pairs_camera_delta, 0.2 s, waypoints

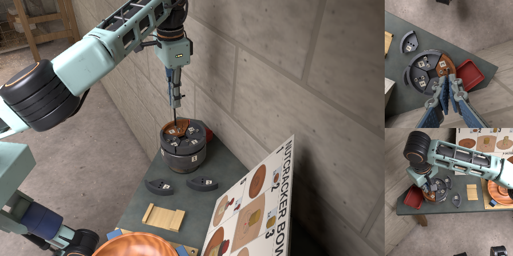R -48 -76 861, 2 78 63, -42 -57 71, 4. Base. Camera 674, -1 -78 -62

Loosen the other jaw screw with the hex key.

position x=+0 y=-1 z=-1 rotation rx=+0.3 ry=+18.3 rz=+14.7 grip=-4 | base forward=+0 left=+0 turn_left=+0.0
